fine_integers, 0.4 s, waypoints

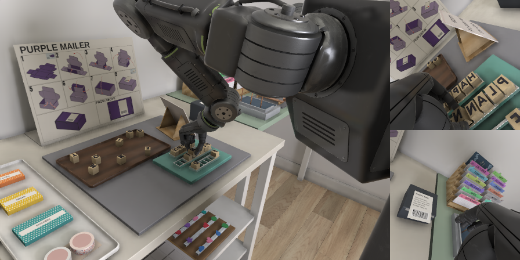R 553 -135 1050, 0 0 -100, 100 0 0, 81, tips 13 -10 103, 18 89 104, 3 90 105, -11 90 102, -24 88 86. L 435 153 851, -1 1 -100, -87 -48 0, 8, tips 13 -24 104, 13 -52 105, 5 -38 53, -9 -35 47, -18 -35 43. Base. Camera -247 459 1275, 82 -37 -43, -37 -92 9
55271,-13517,105012,-22222,-22191,33,8060,1253,-1035,10329,1775,8898,10427,330,8962,10528,-1055,8990,10218,-2367,8784,8576,43483,15262,85080,-27008,15913,155,789,1283,-2439,10396,1291,-5221,10487,549,-3754,5298,-868,-3528,4713,-1811,-3508,4291,0,0,0

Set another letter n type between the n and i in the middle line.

55240,-13433,105037,-22227,-22198,23,8060,1252,-1034,10329,1776,8898,10428,330,8961,10529,-1056,8989,10218,-2367,8783,8577,43493,15335,84081,-26931,15881,153,0,1362,-3546,10056,1447,-4225,10173,547,-3756,5290,-792,-3458,4768,-1746,-3413,4380,1,-19,1
